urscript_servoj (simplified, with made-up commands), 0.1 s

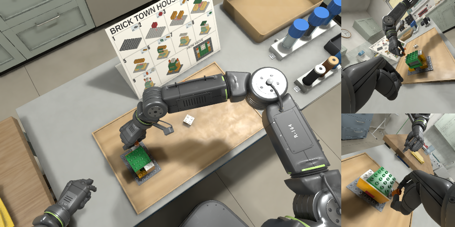R joints 96 34 -103 88 116 -49 -36, 547 -51 949, 0 0 -100, 19 98 0, 5, tips 15 26 90, 15 49 92, 6 38 52, -9 35 47, -18 35 42. L joints 85 57 -90 98 128 -44 -48, 527 137 976, 2 -32 -95, -32 89 -31, 0, tips 17 -37 67, 15 -40 104, 5 -37 62, -8 -34 55, -19 -32 50. Torso joints 691. Base. Camera 323 29 1733, 25 -28 -93, -73 -68 1
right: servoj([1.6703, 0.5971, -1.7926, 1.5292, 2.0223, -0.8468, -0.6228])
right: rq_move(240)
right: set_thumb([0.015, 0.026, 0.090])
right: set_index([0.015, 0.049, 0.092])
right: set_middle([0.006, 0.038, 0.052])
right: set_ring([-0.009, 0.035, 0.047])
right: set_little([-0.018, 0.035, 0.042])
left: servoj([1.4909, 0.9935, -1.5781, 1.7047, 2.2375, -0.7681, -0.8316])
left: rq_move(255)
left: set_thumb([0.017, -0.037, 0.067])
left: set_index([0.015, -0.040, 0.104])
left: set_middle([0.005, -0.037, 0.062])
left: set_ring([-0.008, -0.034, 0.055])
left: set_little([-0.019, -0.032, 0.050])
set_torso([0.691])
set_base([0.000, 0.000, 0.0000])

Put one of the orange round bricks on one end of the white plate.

right: servoj([1.6684, 0.5971, -1.7936, 1.5295, 2.0205, -0.8441, -0.6234])
right: rq_move(255)
right: set_thumb([0.015, 0.033, 0.088])
right: set_index([0.016, 0.043, 0.088])
right: set_middle([0.006, 0.038, 0.053])
left: set_thumb([0.017, -0.037, 0.068])
set_base([0.000, 0.000, 0.0002])
